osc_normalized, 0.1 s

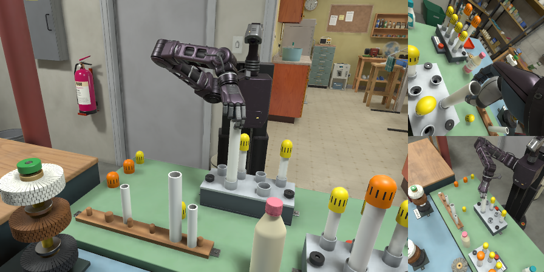R 499 -78 1184, 1 2 -100, 95 30 2, 27, tips 14 18 104, 20 58 105, 5 57 105, -9 36 47, -18 35 43. Base. Camera 1281 -122 1451, -93 -6 -37, -8 100 3

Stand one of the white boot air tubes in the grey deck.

[-0.003, 0.000, -0.020, 0.000, 0.000, 0.000, 0.69, 0.000, 0.000, 0.000, 0.000, 0.000, 0.000, 0.000, 0.000, 0.000, 0.000, 0.000, 0.000, 0.000, 0.000, 0.000, 0.000, 0.000, 0.000]
